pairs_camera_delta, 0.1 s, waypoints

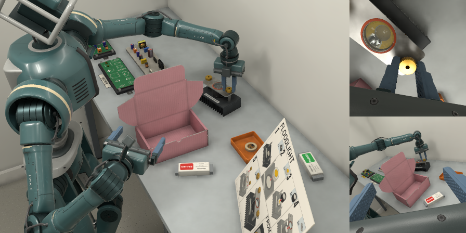R -90 54 1365, 32 -50 80, 94 25 -22, 110. L 212 -111 2010, 6 79 60, 93 18 -32, 26. Base. Camera 1267, -7 -79 -61

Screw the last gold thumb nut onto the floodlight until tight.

R: position x=+0 y=+0 z=+0 | L: position x=-1 y=+0 z=+0 rotation rx=+2.0 ry=+30.8 rz=+22.3 grip=-26 | base forward=+0 left=+0 turn_left=+0.0
